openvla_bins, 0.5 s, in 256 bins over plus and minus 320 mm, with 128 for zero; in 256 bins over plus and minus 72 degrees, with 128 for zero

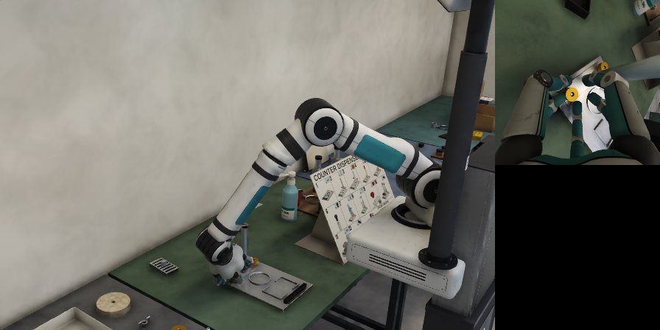R -40 307 1655, 19 42 89, 90 29 -33, 40, tips 0 -28 146, 27 -8 147, 16 23 147, -17 22 147, -29 -8 147. Base. Camera 943, 3 -93 -37

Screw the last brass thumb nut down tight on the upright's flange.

128 128 128 146 170 216 64 128 128 128 128 128 128 128 128 128 128 128 128 128 128 128 128 128 128
